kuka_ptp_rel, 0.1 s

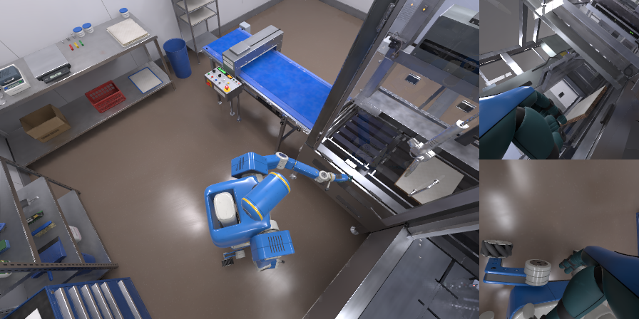R joints -12 10 -8 38 41 -43 98, 128 -223 427, 21 71 -68, -61 -44 -65, 96, tips 15 -12 123, 21 106 124, 4 106 125. L joints 45 26 -50 62 -36 -23 92, 796 91 912, 67 -14 -73, -72 15 -68, 8, tips 21 -44 81, 21 -66 126, 4 -68 126. Torso joints 668. Base. Camera -65 -271 2336, 8 46 -89, 97 -23 -3

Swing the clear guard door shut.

L: PTP_REL {A1 0.59, A2 -0.90, A3 1.23, A4 -2.66, A5 -1.62, A6 1.56, A7 1.10}
L: GRIP(7.6)
